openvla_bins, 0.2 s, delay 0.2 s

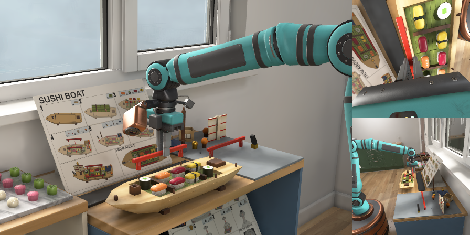R -37 98 1537, -2 97 25, 72 19 -67, 11. Camera 596, 2 -97 -25

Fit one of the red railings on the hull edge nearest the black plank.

128 132 128 128 128 128 0
